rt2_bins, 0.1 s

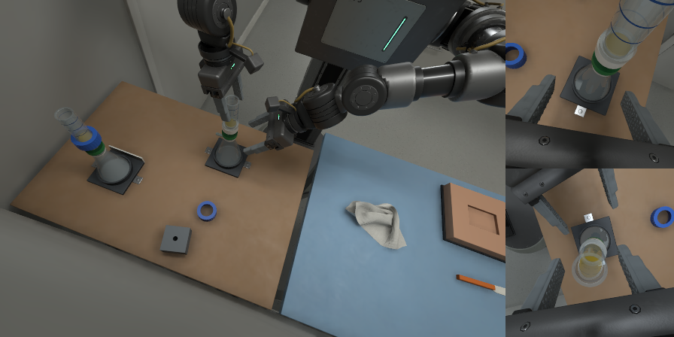R 509 -260 255, 2 26 -97, 100 -7 0, 65. L 517 -198 171, 13 -66 -74, -98 -19 0, 80. Camera 873 -138 685, -46 -5 -89, -32 94 12

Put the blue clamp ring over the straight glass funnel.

0 128 128 129 128 128 128 65 128 128 128 128 128 128 69
